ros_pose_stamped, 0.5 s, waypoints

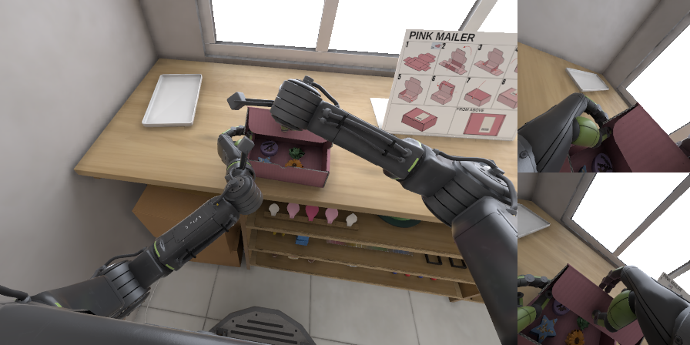R 569 10 973, 28 -1 -96, 96 0 28, 40, tips 15 20 124, 23 75 125, 6 76 125, -10 41 62, -21 40 55. L 569 111 912, 91 -33 -25, -34 -94 0, 0, tips 16 -40 124, 22 -53 125, 7 -53 124, -10 -43 56, -22 -42 51. Base. Head 8 53. Camera 95 11 1373, 60 8 -80, 14 -99 0
right_pose: {position: {x: 0.5688, y: 0.0104, z: 0.9729}, orientation: {x: 0.700, y: 0.700, z: 0.096, w: 0.105}}
right_gripper: {position: 0.0405}
right_thumb: {thumb_x: 0.0152, thumb_y: 0.0202, thumb_z: 0.1237}
right_index: {index_x: 0.0234, index_y: 0.0752, index_z: 0.1252}
right_middle: {middle_x: 0.0064, middle_y: 0.0762, middle_z: 0.1249}
right_ring: {ring_x: -0.0096, ring_y: 0.0409, ring_z: 0.0615}
right_little: {little_x: -0.0210, little_y: 0.0403, little_z: 0.0553}
left_pose: {position: {x: 0.5693, y: 0.1107, z: 0.9117}, orientation: {x: 0.778, y: -0.137, z: 0.604, w: 0.108}}
left_gripper: {position: 0.0000}
left_thumb: {thumb_x: 0.0159, thumb_y: -0.0402, thumb_z: 0.1240}
left_index: {index_x: 0.0220, index_y: -0.0532, index_z: 0.1246}
left_middle: {middle_x: 0.0073, middle_y: -0.0534, middle_z: 0.1244}
left_ring: {ring_x: -0.0099, ring_y: -0.0427, ring_z: 0.0555}
left_little: {little_x: -0.0219, little_y: -0.0417, little_z: 0.0509}
base: {forward: 0.0000, left: 0.0000, turn_left: 0.000}
head: {pan: 0.141, tilt: 0.924}

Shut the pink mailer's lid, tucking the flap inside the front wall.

right_pose: {position: {x: 0.5667, y: 0.0063, z: 0.9717}, orientation: {x: 0.721, y: 0.680, z: 0.090, w: 0.097}}
right_gripper: {position: 0.0321}
right_thumb: {thumb_x: 0.0150, thumb_y: 0.0233, thumb_z: 0.1238}
right_index: {index_x: 0.0234, index_y: 0.0722, index_z: 0.1252}
right_middle: {middle_x: 0.0064, middle_y: 0.0722, middle_z: 0.1249}
right_ring: {ring_x: -0.0096, ring_y: 0.0404, ring_z: 0.0639}
right_little: {little_x: -0.0208, little_y: 0.0399, little_z: 0.0572}
left_pose: {position: {x: 0.5712, y: 0.1105, z: 0.9137}, orientation: {x: 0.775, y: -0.162, z: 0.599, w: 0.124}}
left_gripper: {position: 0.0306}
left_thumb: {thumb_x: 0.0152, thumb_y: -0.0227, thumb_z: 0.1239}
left_index: {index_x: 0.0232, index_y: -0.0701, index_z: 0.1251}
left_middle: {middle_x: 0.0073, middle_y: -0.0699, middle_z: 0.1248}
left_ring: {ring_x: -0.0099, ring_y: -0.0417, ring_z: 0.0595}
left_little: {little_x: -0.0219, little_y: -0.0402, little_z: 0.0545}
base: {forward: -0.0001, left: 0.0001, turn_left: 0.000}
head: {pan: 0.143, tilt: 0.922}
